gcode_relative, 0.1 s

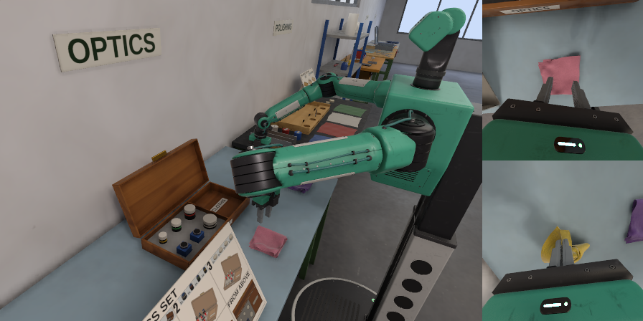R 677 -256 94, 1 0 -100, -100 -3 -1, 2. L 442 206 109, -1 0 -100, -26 -97 1, 39. Base. Camera 155 1039 829, 38 -79 -48, -88 -46 6

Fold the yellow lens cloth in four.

T1 G91 G1 X-0.4 Y4.9 Z13.4 A0.0 B0.0 C0.0 S0.7
